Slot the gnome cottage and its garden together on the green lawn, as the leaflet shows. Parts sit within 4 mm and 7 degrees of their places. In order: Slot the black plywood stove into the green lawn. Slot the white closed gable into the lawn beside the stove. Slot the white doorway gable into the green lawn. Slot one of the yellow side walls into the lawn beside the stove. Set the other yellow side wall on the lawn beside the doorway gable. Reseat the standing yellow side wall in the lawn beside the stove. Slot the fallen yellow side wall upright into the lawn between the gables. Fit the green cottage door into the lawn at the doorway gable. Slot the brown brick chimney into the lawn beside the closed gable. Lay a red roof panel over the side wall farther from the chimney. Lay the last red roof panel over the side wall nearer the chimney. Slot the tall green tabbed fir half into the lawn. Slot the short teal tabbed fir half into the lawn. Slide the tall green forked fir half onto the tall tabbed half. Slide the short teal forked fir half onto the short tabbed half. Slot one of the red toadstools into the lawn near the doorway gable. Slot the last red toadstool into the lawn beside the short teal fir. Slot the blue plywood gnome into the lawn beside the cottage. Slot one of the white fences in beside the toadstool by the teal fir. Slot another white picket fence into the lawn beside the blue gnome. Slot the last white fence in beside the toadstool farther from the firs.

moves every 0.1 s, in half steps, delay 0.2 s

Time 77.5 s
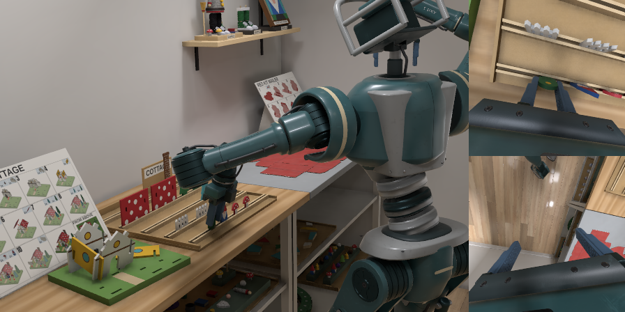C515 R623566757500600501400499507110e684545731 L474667684478597512548501588033e469602606

hold
hold
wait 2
L498504500
L498506500500500500511
hold
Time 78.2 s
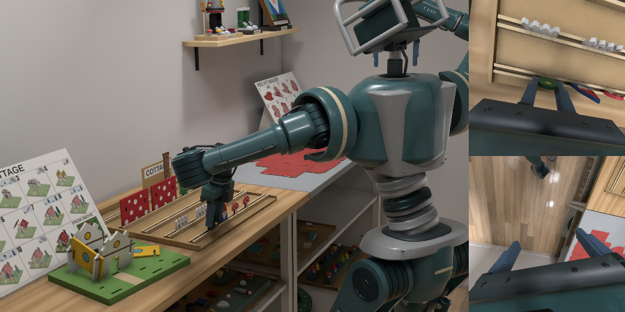C515 R623566757500600501400499507110e684545731 L474668684482598510548500588033e469602607

hold
hold
L502494500
L507468497
L507442493
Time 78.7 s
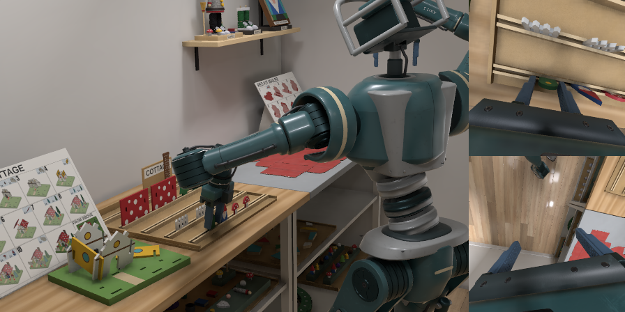C515 R623566757500600501400499507110e684545731 L473668684482598510548500588044e469603607

L500434488
L485444483500502500476
L452456472
L424466463500502500500
L407472453500502502500
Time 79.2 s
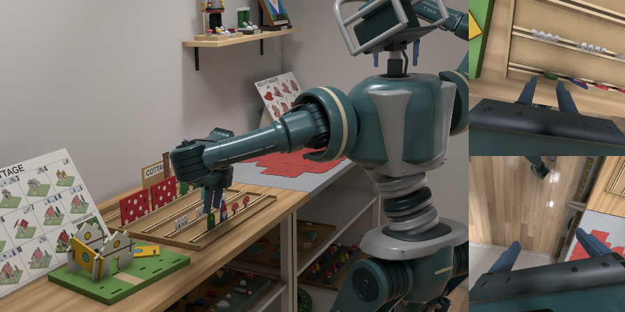C515 R623566757500600500400499507110e684545731 L470654680482598510549500587030e469596601

L404478449500504502500
L405480445500504502500
L408482441502504502500
L411484436502504502500
L413486432502504502500
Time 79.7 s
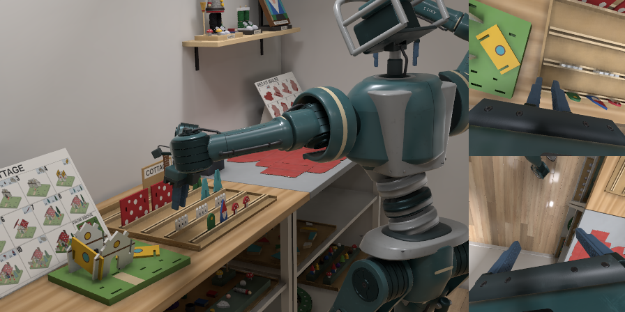C515 R623566757499600500400499507110e684545731 L449648668481598511551500586020e471588590

L418488427500504502500
L421490424500504502500
L424492418501506504500
L429494415
L434494412500504502500e518482473
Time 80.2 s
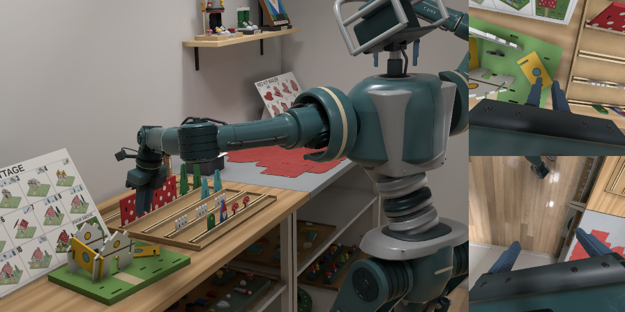C515 R623566757499600500400499507110e684545731 L425644647479597513555500584020e477578578

L438496409500504502500e517488477
L443498405502506502500
L446504402
L449508407500504502500
L455514416
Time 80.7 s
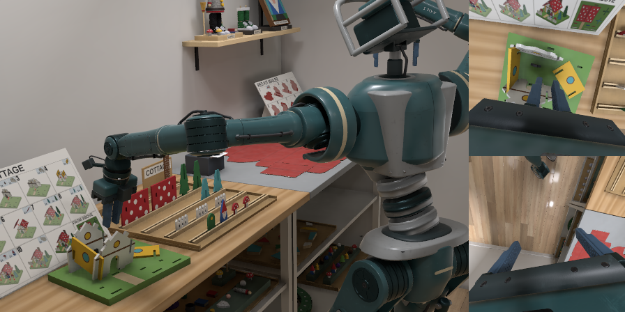C515 R623566757499600500400499507110e684545731 L409643623478596515558500581020e481574573

L466524443500502502500
L477530471
L489524492
hold
hold
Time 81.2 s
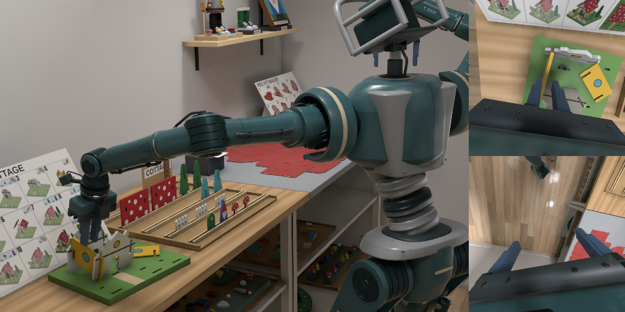C515 R623566757500600501400499507110e684545731 L401649610478596516559501580020e480575574

hold
L496514501
L493528503
L493532505500500498500
L495526505
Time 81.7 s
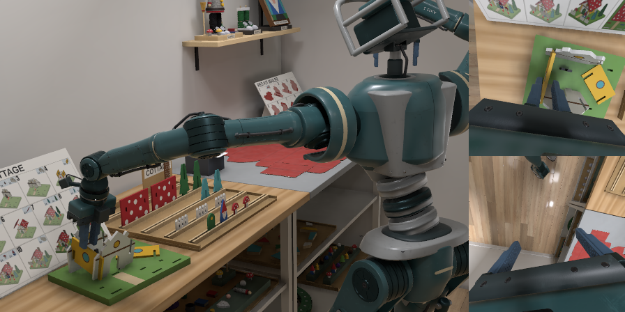C515 R623566757499600501400499507110e684545731 L401651610477596515559501581020e480576574

L496518501
L498512502
L498506500
hold
hold
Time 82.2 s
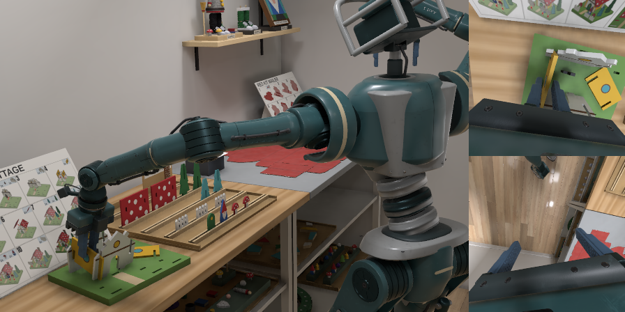C515 R623566757500600501400499507110e684545731 L400656611478596516559501580020e477579577

L500500500500500500480
hold
hold
hold
L500500500
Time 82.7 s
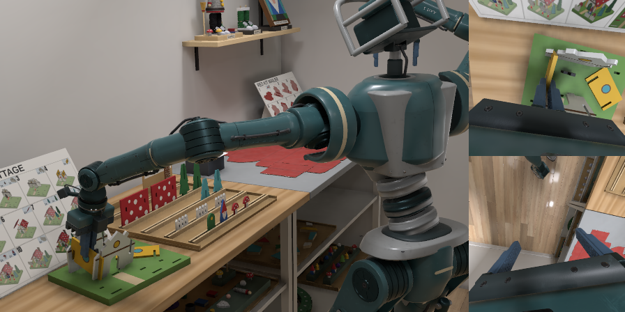C515 R623566757500600501400499507110e684545731 L400656611478596516559500580006e477579577

L500498500
L500494500498500500500
L500494500496500497500
L500494502497500495500
L498496502495500493500
L495496503496500491500
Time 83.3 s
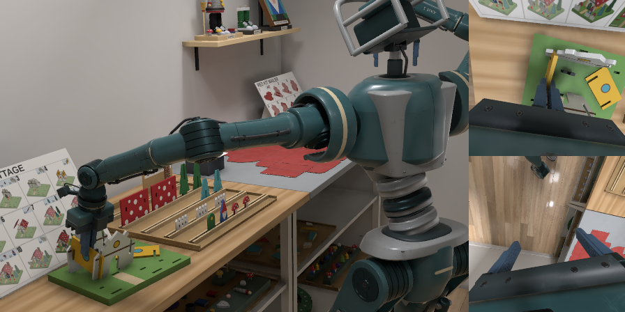C515 R623566757500600501400499507110e684545731 L400655611480597514559501580005e477579578

L495496503494500491500
L495494503493500493500
L497494504493500493500
L497496504495500493500
L495496503495500493500
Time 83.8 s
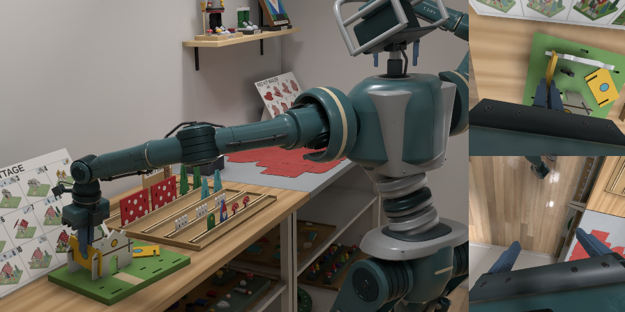C515 R623566757500600501400499507110e684545731 L399654611488599509559500580005e474583582

L495496503495500493500
L495494503493500493500
L495496503493500493500
L495496503495500493500
L497498504495500495500
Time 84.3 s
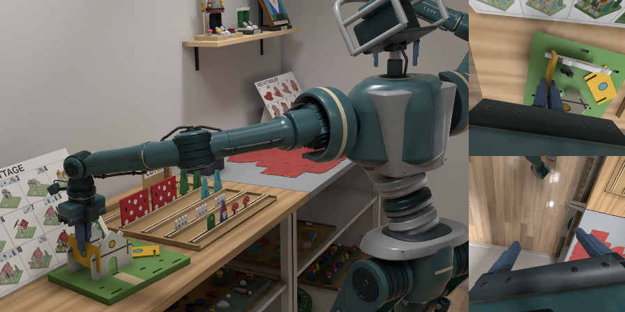C515 R623566757500600501400499507110e684545731 L398653612494600504559500580005e472587588

L498498502497500495500
L500498502
L500498500498500498500
hold
L500500500
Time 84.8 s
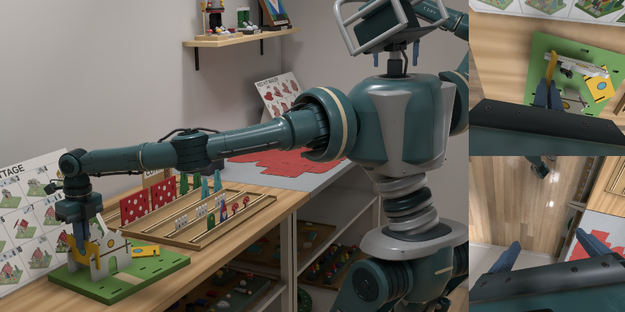C515 R623566757500600501400500507110e684545731 L397652613498600502559499580005e470588592

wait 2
L500502502
L498506502498500498500
L498510502
L498510500
hold
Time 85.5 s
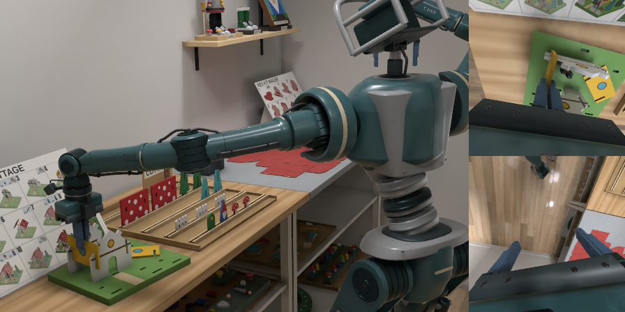C515 R623566757499600501400499507110e684545731 L397653613499600501560499580005e470589594

L500502500
hold
hold
hold
L500512500
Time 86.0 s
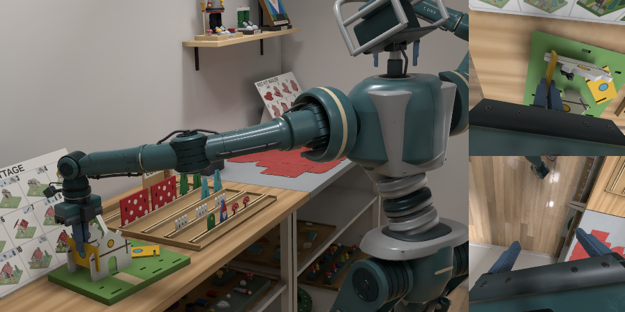C515 R623566757500600501400499507110e684545731 L397654613500600501560499580005e469590595

L500526500
L500530500
L500524500
L502516500
L500512500500500500510
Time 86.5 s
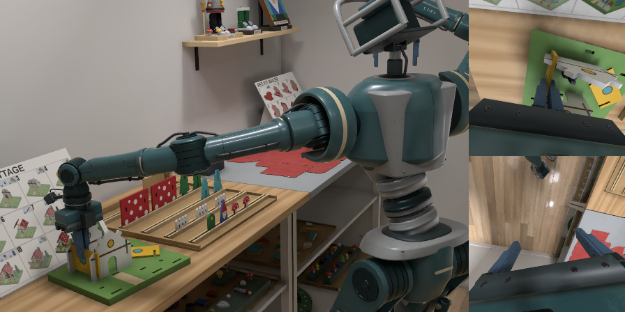C515 R623566757500600501400499507110e684545731 L397660613500600501560499580005e469592597

L500506500500500500509
hold
hold
L500494498
L500464500
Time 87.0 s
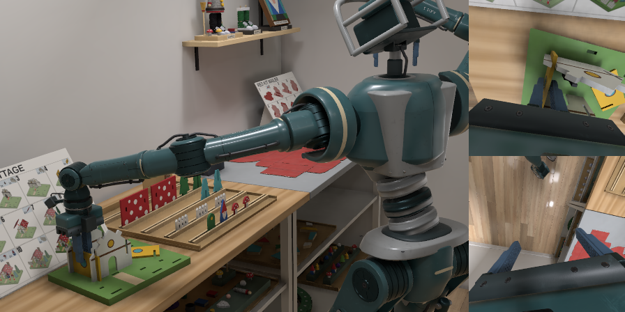C515 R623566757500600501400499507110e684545731 L397661613500600501560499580014e469592597

L500434500498502500540
L505422505494512501540
L513432509489524502540
L515446509487532504540
L515458509485536503540
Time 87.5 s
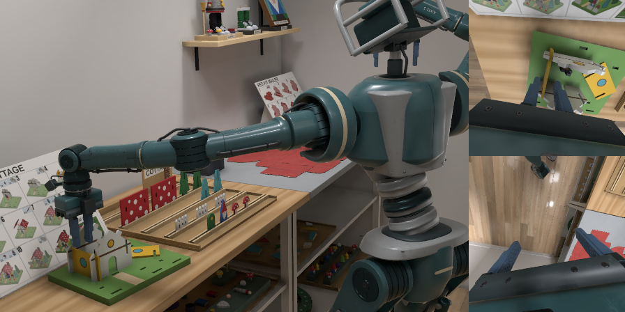C515 R623566757500600501400500507110e684545731 L399647614499600497566503575036e470587593

L516466511485536503500
L520470514485536503500
L520472512485534503500
L522474514485534503500
L521476516485536505500
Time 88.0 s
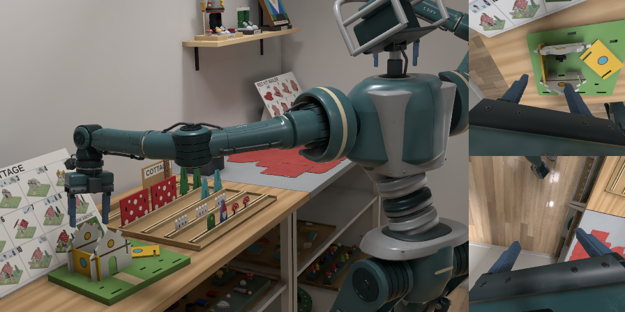C515 R623566757500600501400500507110e684545731 L403638617493599485586514549076e472584588

L523478519485536503500
L524482521483536503500
L526486521485534503500
L526490521485534503500
L526494521485534503500
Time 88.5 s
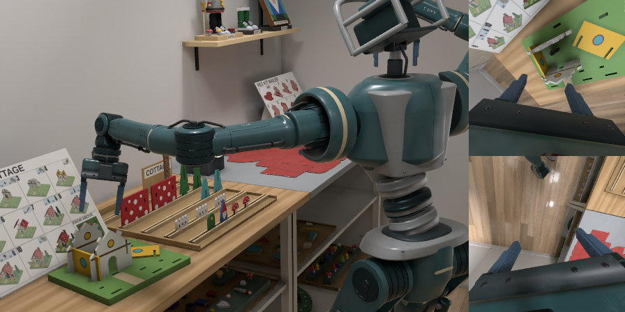C515 R623566757500600501400500507110e684545731 L409632622482595475596522517076e473582584

L528500524483536503500
L526504521485536503500
L526508523485536503500
L526512523485534503500
L524516523485534503500
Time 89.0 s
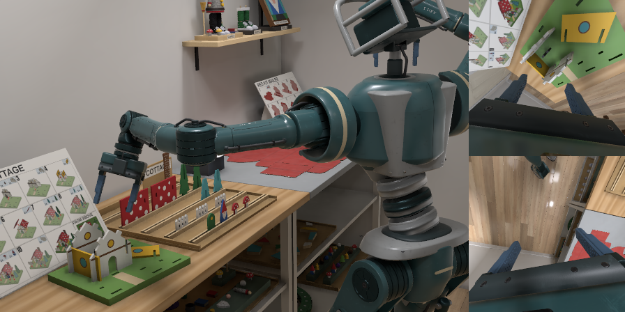C515 R623566757500600501400500507110e684545731 L416632627470590469595526482076e474582582

L522518521485534503500
L521520520485536503500
L520524522485536503500
L519526520485534503500
L517528520485534505500
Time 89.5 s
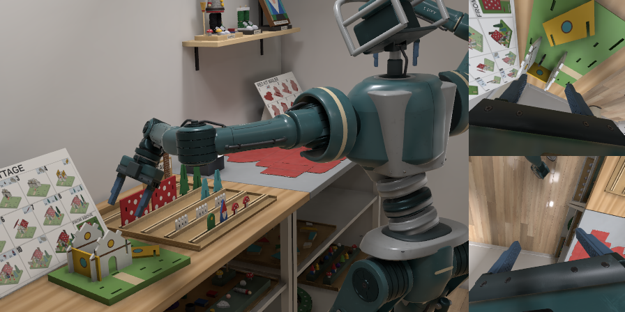C515 R623566757500600501400499507110e684545731 L422637633457585468583524450076e474582582

L517528520485536505500
L517528520485536503500
L515530517485534503500
L513532517485534503500
L513532517485536503500
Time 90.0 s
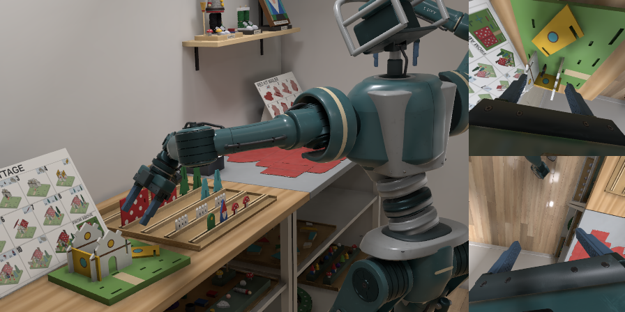C515 R623566757500600501400499507110e684545731 L426645638444578473562517424076e474583583

L511532516485536503500
L511534516485536503500
L511534518485536505500
L511540518485534505500
L509546518485532503500
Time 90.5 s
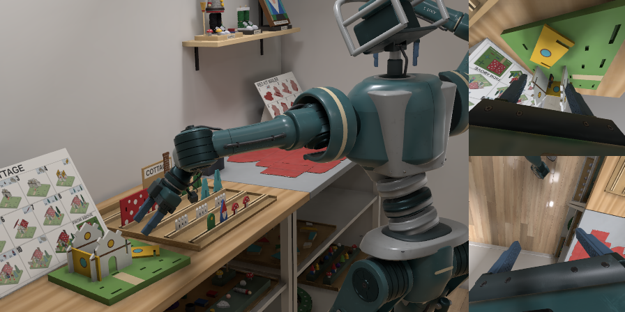C515 R623566757500600501400499507110e684545731 L428653642434573482534507406076e473585584

L498548512489522502500
L488546508496512501500
L487528502
hold
L500500500500500500500
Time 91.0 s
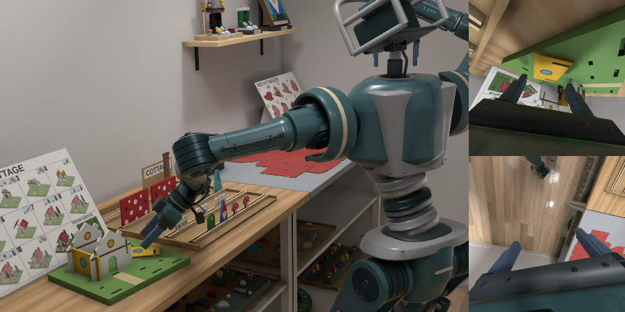C515 R623566757500600501400500507110e684545731 L427664645430570488517500401076e472589587

hold
L498502500
L490510498
L482520497
L480524496e494498509
L482520497e497498507
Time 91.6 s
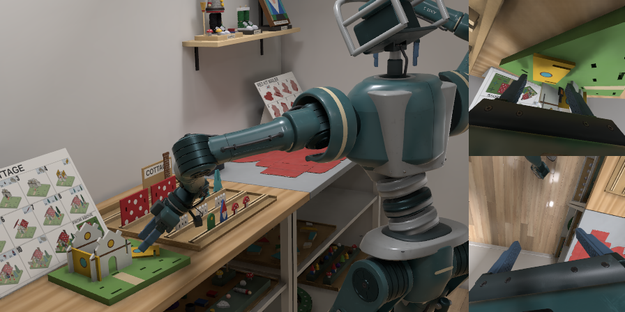C515 R623566757499600501400499507110e684545731 L426666645430570487517500401076e472590587

L486512499
L492510498
L494504501
hold
hold
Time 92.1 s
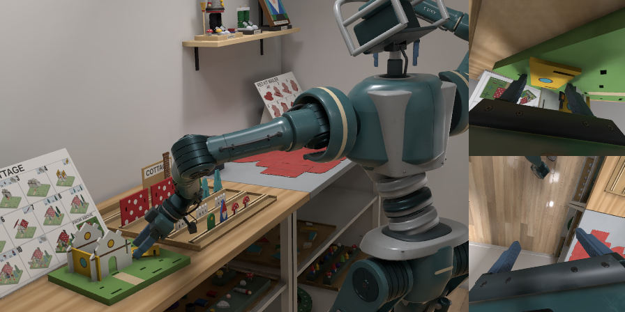C515 R623566757500600501400499507110e684545731 L422670644430570487517500402076e472591590

L502500500500502500460
L500500500500500500460
L500500498500500500460
L500500500500500500460
L500500500500500500490
L500500500500500500490
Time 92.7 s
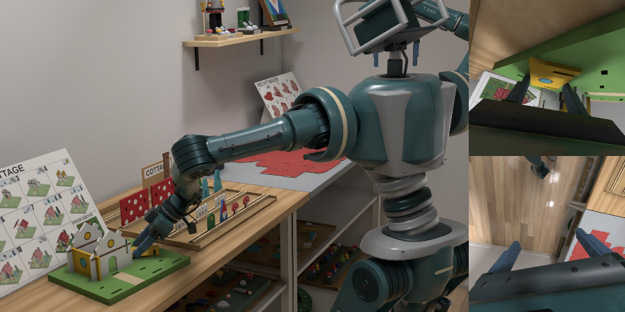C515 R623566757500600501400499507110e684545731 L422670644430570488517500401063e472591589

L500496500500500500490
L500474502502498498500
L501450506504496499500
L502452511513488498500
L503464517519478498500
L502480521524472494500
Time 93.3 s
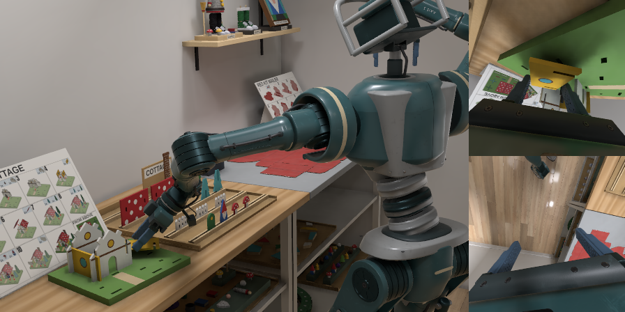C515 R623566757499600501400499507110e684545731 L423662645431572488521504402063e472588587

L502484521525470495500
L502488519525470495500
L502488519527470495500
L504490519525472495500
L504490521525472497500
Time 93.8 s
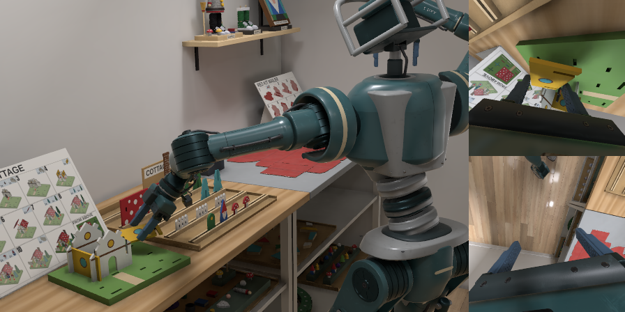C515 R623566757500600501400499507110e684545731 L424658651438577488546524414063e471588589

L504492521525470495500
L502492523525470495500
L502490523525470495500
L504492521525472497500
L504492523527472495500
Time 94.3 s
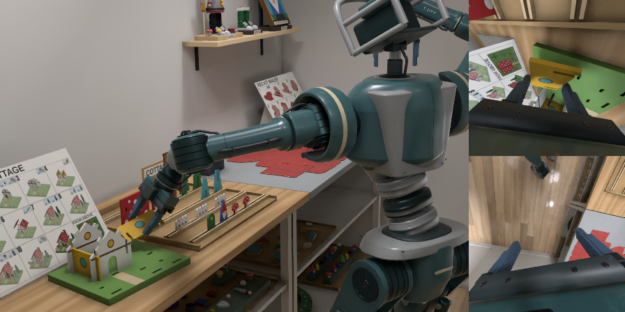C515 R623566757500600501400499507110e684545731 L424656656444582491567539437063e471589592

L504494523527472495500
L504492523525472495500
L504492523525470495500
L504494523525470495500
L501494525525472497500
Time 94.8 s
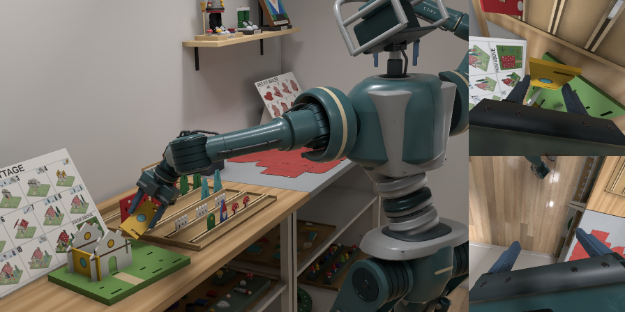C515 R623566757500600501400499507110e684545731 L425654662449586497582547467063e470590593

L503494525525472497500
L504494523525472495500
L504494523525472495500
L501494525525472495500
L501496525525470495500
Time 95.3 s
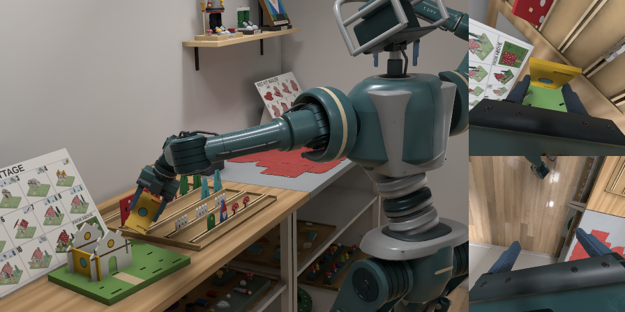C515 R623566757500600501400499507110e684545731 L426652669452588504588548501063e470591595

L501496525527470495500
L503496525527470495500
L503494525525472495500
L501494525525472495500
L501496525525472497500
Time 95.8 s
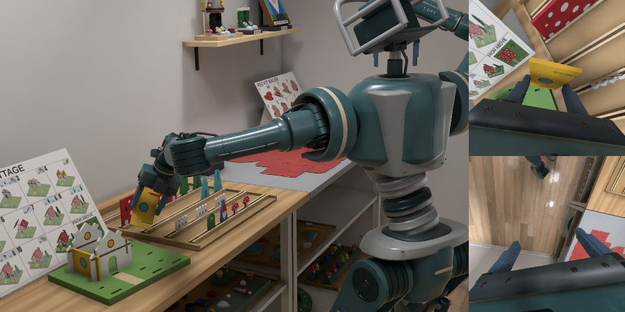C515 R623566757500600501400499507110e684545731 L427651675454588512585540535063e469592597

L501498525525470497500
L501498527525470495500
L501496527525470495500
L503498527527472495500
L501500525527472495500e498500508
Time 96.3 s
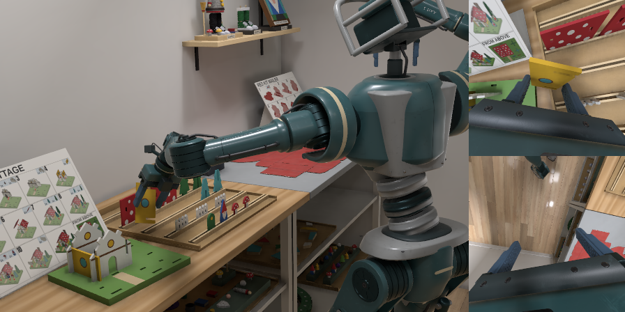C515 R623566757500600501400499507110e684545731 L427650682453586520573525564063e469594599

L501500525525470495500
L501502527525470495500
L501508527523474496500
L500522522519480498500
L500534518513486498500
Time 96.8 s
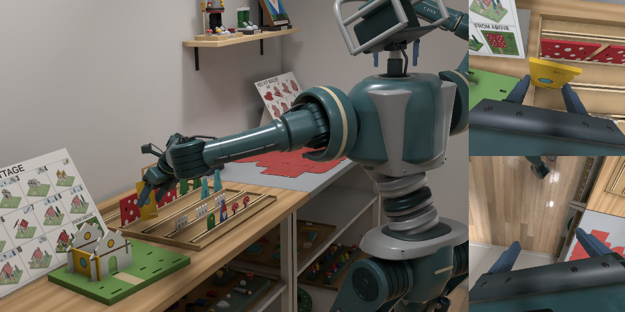C515 R623566757500600501400499507110e684545731 L427651689450582527554505584063e469596601

L502526511506492499500
hold
hold
hold
hold
L500502500500502500500
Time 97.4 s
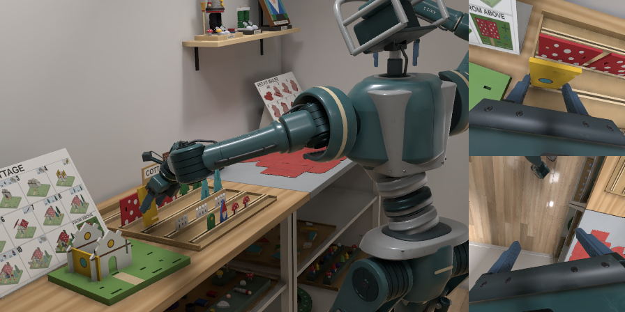C515 R623566757500600501400499507110e684545731 L427655691448581528548500588063e469598604

L500502498
L500504498
hold
L502504500
L500504500
L500506500
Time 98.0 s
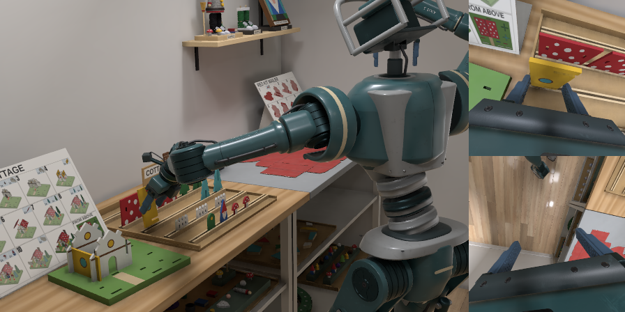C515 R623566757500600501400499507110e684545731 L427656691449581528548500587063e469598603

L500506500
hold
L500504500
L500504500
L500506500
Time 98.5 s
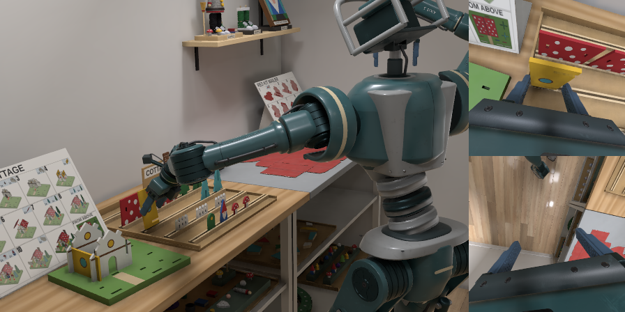C515 R623566757500600501400499507110e684545731 L427658691449581528549500587063e469599603

L500504500
L500504500
L500504500
L500506500
L500500500
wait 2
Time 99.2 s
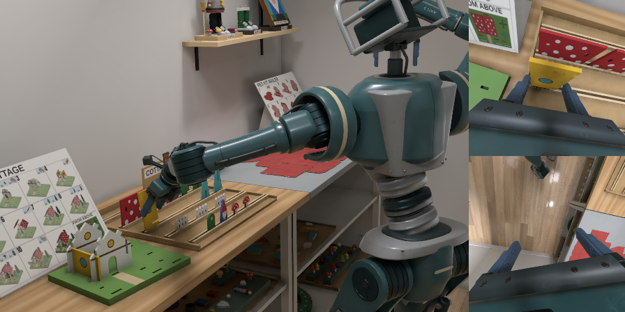C515 R623566757499600501400499507110e684545731 L427658691448581529549500587063e469599603

hold
hold
hold
L494502501496500491500
L489504504491500484500
L491504502492500486500
